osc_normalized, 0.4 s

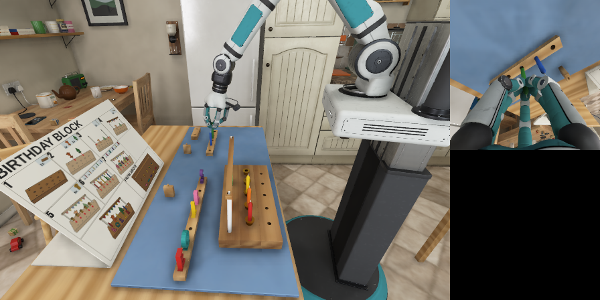R 600 30 103, 21 5 -98, 95 22 22, 7, tips 0 -11 147, 11 -3 147, 7 9 147, -7 9 147, -10 -4 147. Base. Camera 311 825 473, 25 -83 -51, -96 -27 -2

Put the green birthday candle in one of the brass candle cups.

[-0.417, 0.292, 0.302, 0.000, 0.000, 0.000, 1.00, 0.000, 0.000, 0.000, 0.000, 0.000, 0.000, 0.000, 0.000, 0.000, 0.000, 0.000, 0.000, 0.000, 0.000, 0.000, 0.000, 0.000, 0.000]
